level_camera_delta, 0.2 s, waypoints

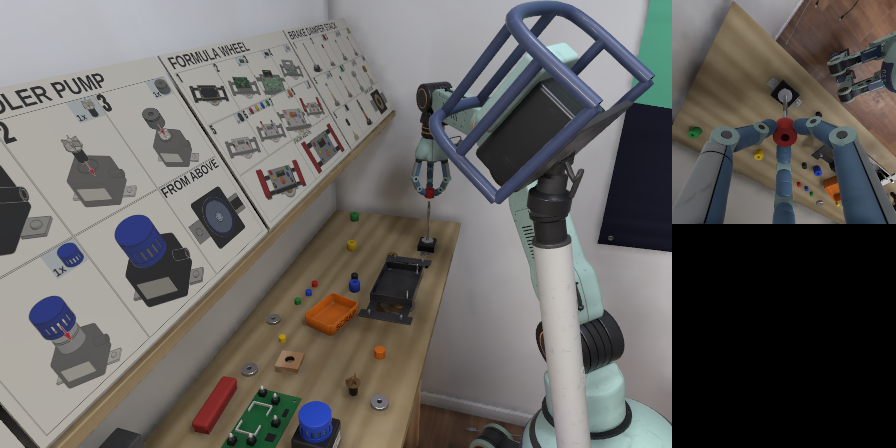R 239 508 1255, -1 100 0, -16 0 -99, 22, tips 0 -18 147, 17 10 146, -17 10 146. Base. Camera 691, -2 43 90, 100 4 0

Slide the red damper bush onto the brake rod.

R500510499500500500485t500509496i489494495m510494495
